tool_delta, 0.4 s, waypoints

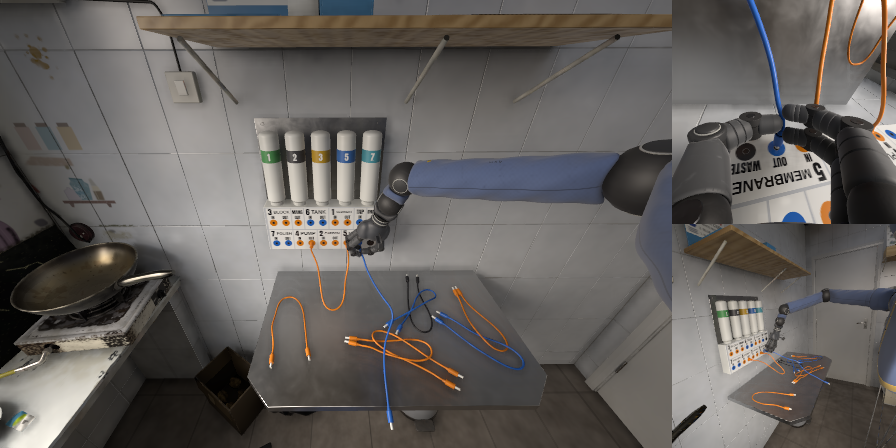R 86 567 740, -29 92 28, -96 -26 -13, 0, tips 0 -13 159, 15 7 161, -15 9 159. Base. Head 7 31. Camera 773, 0 51 86, 100 0 0

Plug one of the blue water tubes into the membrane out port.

R505500492500500500500t500503498i500497498m500498500 B500500500 E500500
